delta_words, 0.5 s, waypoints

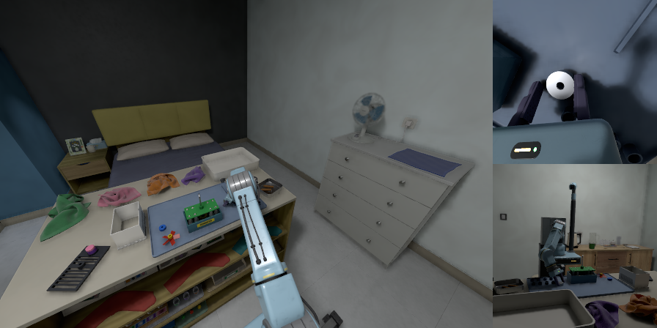R -113 706 786, -48 87 14, 29 0 96, 51. Base. Camera 729, 0 50 86, 100 0 0

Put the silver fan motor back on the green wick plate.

R right 0 close 18 B500500500
